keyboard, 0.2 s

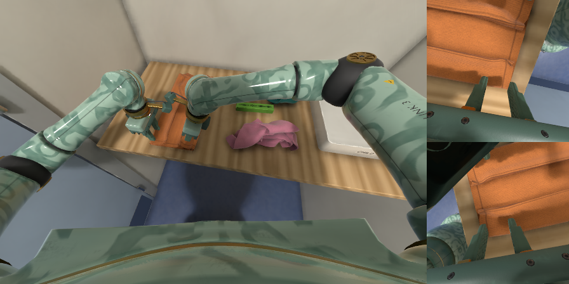R -85 453 300, -30 95 10, 18 -5 98, 36. L -217 463 308, 1 100 3, -19 3 -98, 36. Base. Camera 513, 0 87 50, 100 0 0

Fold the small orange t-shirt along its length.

R> a2 f11 s5 L> f7
